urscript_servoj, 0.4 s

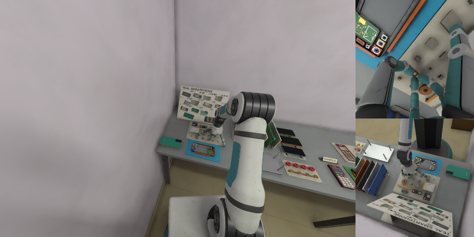R joints 13 38 100 3 42 16, 597 -110 21, 0 4 -100, 86 -51 -2, 13, tips 0 -14 133, 102 -33 138, 9 12 133, -8 11 133, -102 -33 138. Torso joints 633. Base. Camera 26 183 780, 73 -2 -69, -3 -100 0
servoj([0.2222, 0.6687, 1.7433, 0.0592, 0.7367, 0.2717])
rq_move(234)
set_thumb([0.000, -0.014, 0.133])
set_index([0.102, -0.033, 0.138])
set_middle([0.009, 0.012, 0.133])
set_ring([-0.008, 0.011, 0.133])
set_little([-0.102, -0.033, 0.138])
set_torso([0.633])
set_base([0.000, 0.000, 0.0000])

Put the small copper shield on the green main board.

servoj([0.2125, 0.5262, 1.9792, 0.0661, 0.6416, 0.1918])
rq_move(255)
set_thumb([0.000, -0.013, 0.132])
set_middle([0.008, 0.010, 0.132])
set_ring([-0.007, 0.010, 0.131])
